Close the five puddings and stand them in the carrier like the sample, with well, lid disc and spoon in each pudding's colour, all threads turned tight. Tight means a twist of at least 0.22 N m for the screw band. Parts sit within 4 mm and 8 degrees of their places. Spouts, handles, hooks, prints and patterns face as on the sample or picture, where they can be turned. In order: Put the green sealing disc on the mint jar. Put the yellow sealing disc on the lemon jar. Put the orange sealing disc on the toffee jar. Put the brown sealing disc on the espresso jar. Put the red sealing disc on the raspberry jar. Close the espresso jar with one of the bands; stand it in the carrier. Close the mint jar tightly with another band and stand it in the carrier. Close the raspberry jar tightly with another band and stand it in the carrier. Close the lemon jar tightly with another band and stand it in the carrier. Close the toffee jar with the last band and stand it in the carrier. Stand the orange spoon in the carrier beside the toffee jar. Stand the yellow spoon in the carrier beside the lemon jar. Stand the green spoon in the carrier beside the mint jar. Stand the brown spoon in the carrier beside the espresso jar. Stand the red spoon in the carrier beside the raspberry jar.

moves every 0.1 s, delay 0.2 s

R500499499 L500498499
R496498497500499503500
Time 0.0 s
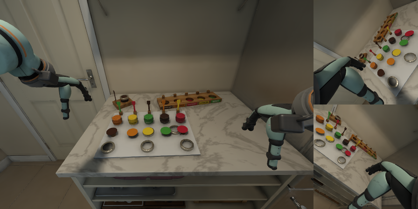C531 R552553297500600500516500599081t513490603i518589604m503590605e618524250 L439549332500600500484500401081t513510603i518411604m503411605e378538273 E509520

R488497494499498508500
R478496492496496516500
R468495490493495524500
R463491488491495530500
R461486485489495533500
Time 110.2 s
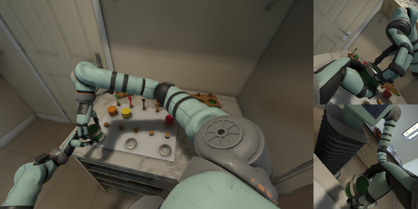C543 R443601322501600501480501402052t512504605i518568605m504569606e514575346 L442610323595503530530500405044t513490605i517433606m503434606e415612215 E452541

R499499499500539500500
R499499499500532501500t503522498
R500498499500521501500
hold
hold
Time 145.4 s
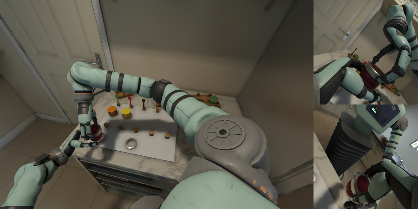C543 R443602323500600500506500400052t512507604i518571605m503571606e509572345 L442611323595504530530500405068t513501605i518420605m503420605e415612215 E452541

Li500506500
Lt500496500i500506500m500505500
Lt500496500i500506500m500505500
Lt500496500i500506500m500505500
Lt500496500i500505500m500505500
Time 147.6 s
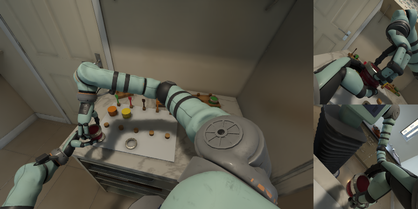C543 R443602323500600501475501403052t513507605i518571605m503571606e514574346 L442611323595503530530500405043t512488605i518433605m503434605e415612215 E452541

R500498499500551500500e530505503
R500499498500551500500
R500499498500549501500
R500498499500542501500e508497501
R500498499500533501500
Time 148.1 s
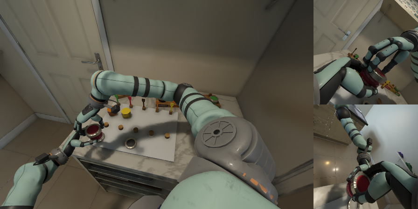C543 R443602323501600501407501463052t513507605i518571605m503572605e530577348 L442610323595504530530500404043t513488605i518432605m503434606e415612215 E452541

R500499499500526500500
R500499499500520500500t504523496m500491498
R500498499500511500500 L500498498500499500500
Rt508523497
hold
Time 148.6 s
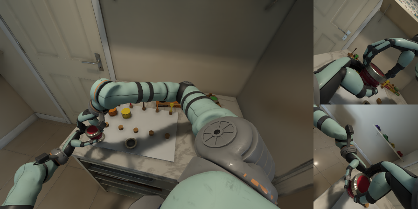C543 R442602323500600500401500514052t509508604i519571606m504572605e531575349 L442610323596503529529500404042t513487604i518432605m503433606e415611215 E452541

Rt510523497i497486499
R501498499500503500500
R500499499500510500500
R500499499501515500500t510524497
R500498499501511500500 Li499528493m501518494
R500498499500505500500t511524496
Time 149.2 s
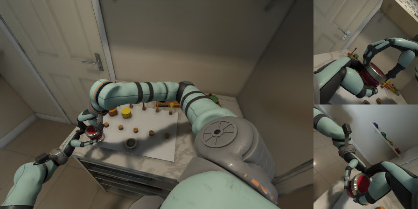C543 R442602323500600499402500520052t510507604i518571606m504572605e531575349 L442610323596504529529500404042t513487604i518431606m503433606e414611215 E452541

R501499500
hold
Rt512524496m498490498 Lt502472492i499522495m500514496
R501499500501498499500 Lt501490499i500507499m500505499
R500498499501495500500 Lt500501500i500499500m500499500
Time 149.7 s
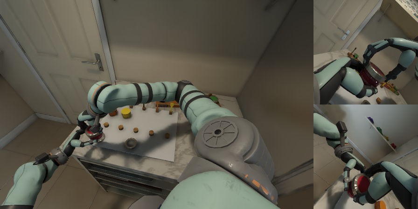C543 R442602323500600500404500528052t510508604i518571606m505572605e530574349 L442610323596504528528500404042t513487604i518431606m503433606e415611215 E452541

R500498499500497500500 Lt500501500i501499500
Rt504522497m500491499 Lt500501500i500497500m500497500
Lt501501500i500497500m500497500
Rt497522497 Lt501505500i500494500m500495500
Rt495522497m502493499 Lt501512500i500490500m500491500
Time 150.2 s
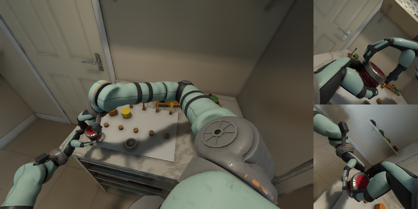C543 R442602323500600500403500523050t522509604i516572606m502570605e530574349 L442610323595504530530500404047t512490604i518429606m503431606e415612215 E452541

R501498500 L499499499t500514499i500489500m500490499
R500495506500501500500t495522497 L494499497t500508500i500494500m500494499
R499492516500502500500 L486498494t500502500i500500499
R497491532500503500500 L474498490i500503500
R496492547500504500500t497522496i501485498 L465498487t500498500i500503500
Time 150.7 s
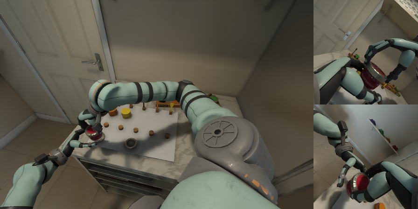C543 R442601325500600500403500524051t518508605i516572606m503571605e531574349 L441610323595504530530500405072t513503604i518417606m503420606e414612214 E452541

R497494557501506500500e507498501 L461498486
R499495559501507500500e505500500 L460499486i500501500
R502496560500508500500 L460499486
R504497560501510500500 L463498486
R507498560501511500500 L472498489
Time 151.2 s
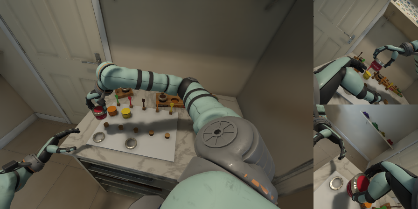C543 R441598354501600499406501534051t514507604i518571605m503571605e535571350 L420610316595504530530500405068t513501604i518420606m503420605e408608211 E452541

R510498559501511500500 L481498492
R514498559501513500500 L490498495
R518498558501515501500
R523498555502516500500
R528497552502517500500
